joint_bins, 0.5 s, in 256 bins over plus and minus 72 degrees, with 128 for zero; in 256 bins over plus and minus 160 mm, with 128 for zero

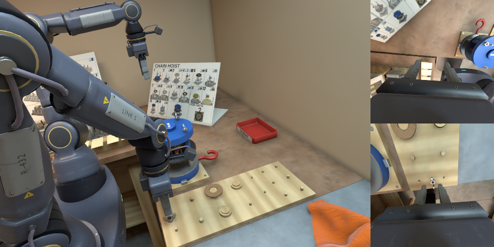R joints -21 21 6 129 -30 43 54, 309 -103 69, 0 0 -100, -6 -100 0, 30. L joints -7 -1 -11 87 -20 92 -5, 370 346 314, 0 0 -100, 1 -100 0, 62. Torso joints 458. Base. Camera 300 -563 525, 18 87 -45, 95 -28 -16

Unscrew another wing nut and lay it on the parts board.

112 120 130 100 144 165 172 69 128 128 128 128 128 128 128 143 128 128 128 128
